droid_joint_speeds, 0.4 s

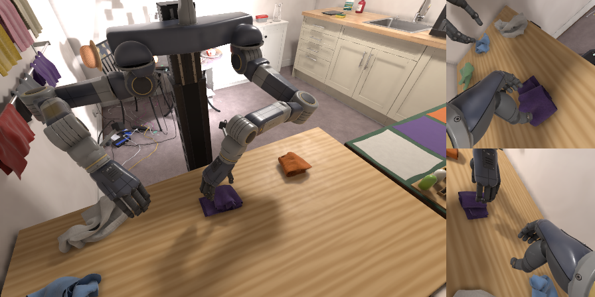R joints 89 86 -84 107 100 -62 -20, 428 -323 957, 0 0 -100, 81 58 0, 50, tips 15 14 124, 21 79 125, 4 80 125, -13 80 122, -28 82 109. L joints 11 71 -79 84 80 -75 -25, 426 -69 877, 3 20 -98, 6 98 20, 65, tips 15 -7 125, 21 -87 126, 4 -87 125, -13 -87 122, -28 -89 109. Torso joints 530. Base. Camera 840 -225 1449, -68 29 -67, 41 91 -3

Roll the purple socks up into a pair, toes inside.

[0.00, 0.00, 0.00, 0.00, 0.00, 0.00, 0.00, 0.47, 0.000, 0.000, 0.000, 0.000, 0.000, 0.000, 0.000, 0.000, 0.000, 0.000, 0.000, 0.000, 0.000, 0.000, 0.000, 0.57, -0.39, 0.08, 0.35, 0.01, 0.29, -0.19, 0.25, 0.000, 0.007, 0.000, 0.000, -0.008, 0.000, 0.000, -0.007, 0.000, 0.000, -0.008, 0.000, 0.000, -0.009, -0.003, 0.000, 0.000, 0.000, 0.000]
